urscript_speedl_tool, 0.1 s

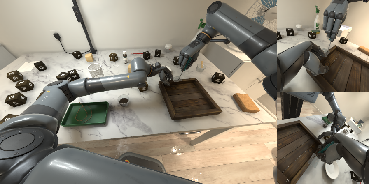R 264 308 450, 2 100 -1, -94 1 -34, 1, tips 25 36 122, 25 62 126, 6 46 119, -14 43 56. L 184 376 407, 67 69 -29, -43 3 -90, 34, tips 17 -22 124, 26 -72 125, 6 -72 124, -15 -72 121. Base. Head 13 50. Camera 441, 0 76 65, 100 0 0

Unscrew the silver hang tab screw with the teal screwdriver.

speedl(in_tool([0.005, -0.008, 0.000, 0.04, 0.01, 1.78]), a=5) # right
rq_move(253) # right
set_thumb([-0.003, -0.030, 0.020]) # right
set_index([0.000, 0.000, 0.000]) # right
set_middle([0.000, 0.012, 0.005]) # right
set_ring([0.000, 0.000, 0.000]) # right
speedl(in_tool([0.000, 0.000, 0.000, 0.00, 0.00, 0.00]), a=5) # left
rq_move(163) # left
set_thumb([0.000, 0.000, 0.000]) # left
set_index([0.000, 0.000, 0.000]) # left
set_middle([0.000, 0.000, 0.000]) # left
set_ring([0.000, 0.000, 0.000]) # left
set_base([0.000, 0.000, 0.00])
set_head([0.00, 0.00])
